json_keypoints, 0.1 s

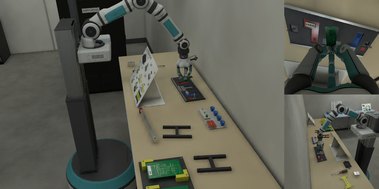R 665 -9 96, 5 -1 -100, -59 -81 -3, 15, tips 0 -12 146, 11 -4 146, 13 17 146, -8 11 147, -22 -8 146. Base. Camera 228 -1739 977, 6 87 -50, 99 -10 -5
{"arm": {"points": [659.3, -8.8, 215.6, 675.7, 4.7, 96.2, 654.9, -23.6, 95.3], "thumb": [0.0, -11.7, 146.2], "index": [11.3, -4.1, 146.0], "middle": [13.3, 16.6, 145.9], "ring": [-8.2, 11.1, 147.3], "little": [-21.9, -7.7, 145.9]}, "base": [0.0, 0.0, 0.000]}

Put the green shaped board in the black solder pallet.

{"arm": {"points": [667.8, -15.2, 195.1, 670.4, -8.5, 74.9, 655.6, -22.5, 75.5], "thumb": [1.0, -0.6, 140.0], "index": [2.1, 0.9, 140.7], "middle": [3.3, 6.1, 138.5], "ring": [4.8, -6.9, 133.3], "little": [-9.4, -3.1, 139.4]}, "base": [0.0, 0.1, 0.000]}
